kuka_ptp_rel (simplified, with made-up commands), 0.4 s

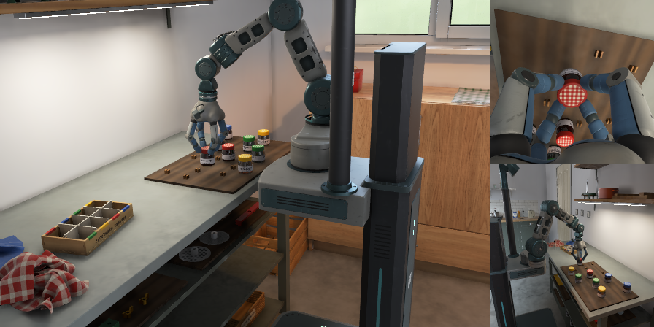R joints 79 -96 17 113 1 46 51, 450 -63 107, 8 1 -100, 81 -59 6, 38, tips 0 -29 156, 29 0 156, 0 28 157, -28 0 157. Torso joints 572. Base. Camera -393 1319 592, 43 -84 -32, -90 -44 -3

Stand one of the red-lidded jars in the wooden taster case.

PTP_REL {A1 -10.25, A2 -1.03, A3 -0.48, A4 -6.56, A5 1.02, A6 7.44, A7 10.31}
GRIP(23.5)
